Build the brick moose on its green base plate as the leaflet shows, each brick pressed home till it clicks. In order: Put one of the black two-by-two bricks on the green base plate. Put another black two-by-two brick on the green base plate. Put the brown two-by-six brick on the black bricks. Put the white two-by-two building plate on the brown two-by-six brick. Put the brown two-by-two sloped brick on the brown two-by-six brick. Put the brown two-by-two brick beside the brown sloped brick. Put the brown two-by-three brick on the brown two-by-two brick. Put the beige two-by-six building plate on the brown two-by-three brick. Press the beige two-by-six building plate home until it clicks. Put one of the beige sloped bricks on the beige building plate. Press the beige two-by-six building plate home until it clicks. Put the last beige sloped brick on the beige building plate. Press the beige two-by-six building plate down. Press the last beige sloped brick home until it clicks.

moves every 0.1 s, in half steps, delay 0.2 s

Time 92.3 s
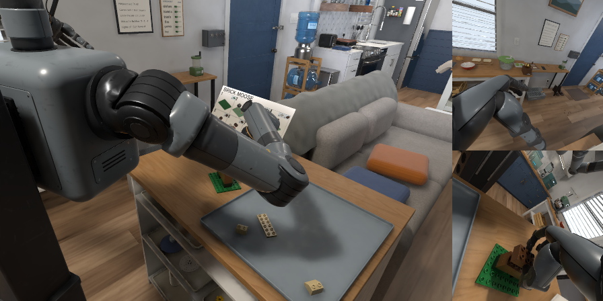C530 R501632462487595530402492485014t517524608i526566610m506545564r486543557e529581367 L374539496557567547567495426096t517513622i529394623m506393625r482393621e295548415

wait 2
R502504498498500500500
R503510494496502498500
R501516494
R502518496498502498500
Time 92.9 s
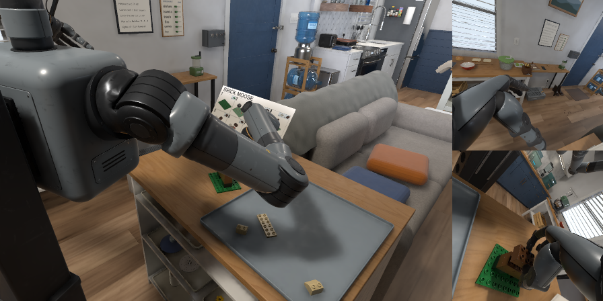C530 R501633461488595529401492485014t517524608i526566610m506545564r486543557e529581367 L374539496557567547567495426096t517513622i529394623m506393625r482393621e295548415

R500514498
R500508500
R500504500
hold
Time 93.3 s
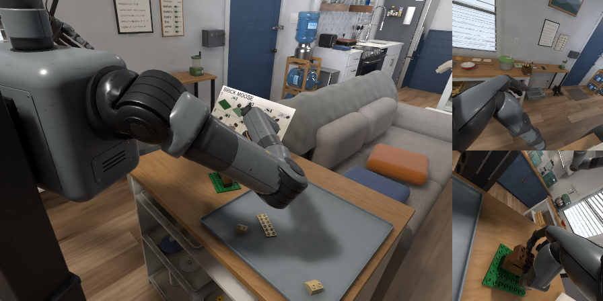C530 R501636461489596528401493487014t517524608i526566610m506545564r486543557e529582367 L374539496557567547567495426096t517513622i529394623m506393625r482393621e295548415

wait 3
R500500500
R500496500
R502496500
R502498498
